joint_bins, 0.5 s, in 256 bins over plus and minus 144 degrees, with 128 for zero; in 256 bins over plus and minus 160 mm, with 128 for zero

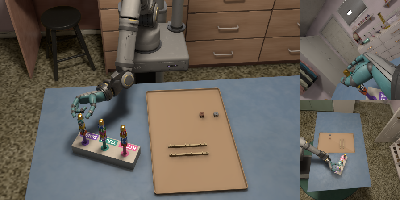R joints 16 34 0 109 39 -57 66, 602 -242 1015, 98 -18 -5, -18 -98 0, 18, tips 13 18 105, 13 60 105, 5 36 62. Torso joints 514. Base. Camera 1371 -81 1852, -70 5 -71, 8 100 0

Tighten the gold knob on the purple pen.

131 127 127 130 116 131 135 38 128 131 128 128 126 128 128 128 128 128 128 128 128
